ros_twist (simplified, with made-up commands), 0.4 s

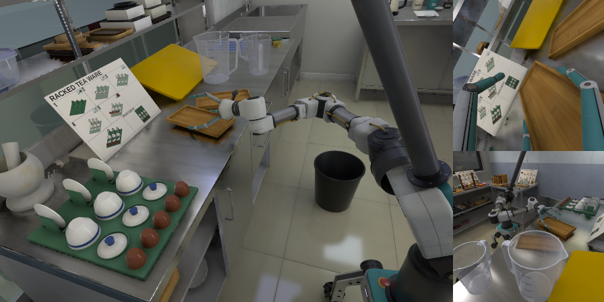R 850 -462 915, 88 -39 -27, -25 11 -96, 145, tips 0 -68 204, 75 36 201, -76 37 201. Base. Camera 513 567 1475, 18 -79 -59, -98 -16 -9

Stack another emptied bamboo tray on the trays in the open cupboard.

twist: {linear: {x: -0.020, y: 0.076, z: 0.160}, angular: {x: 0.02, y: 0.00, z: 0.20}}
gripper: {position: 0.129}
thumb: {thumb_x: 0.000, thumb_y: 0.010, thumb_z: 0.002}
index: {index_x: -0.015, index_y: -0.009, index_z: 0.002}
middle: {middle_x: 0.015, middle_y: -0.008, middle_z: 0.001}
cmd_vel: {linear: {x: 0.000, y: 0.000}, angular: {z: 0.000}}
